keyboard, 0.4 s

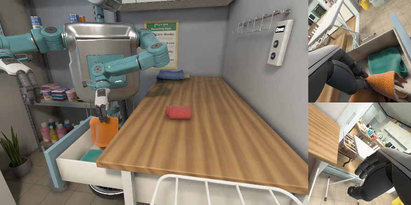R -371 155 449, 22 96 -16, 79 -27 -55, 31, tips 15 24 124, 21 70 125, 4 70 125. L -237 320 638, 0 100 0, -25 1 97, 2, tips 13 -32 125, 22 -48 125, 4 -49 126. Base. Camera 1163, -1 36 93, 100 2 0

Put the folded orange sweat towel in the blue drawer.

R> x1 L> a1 f6 s3 i1 j1 x2
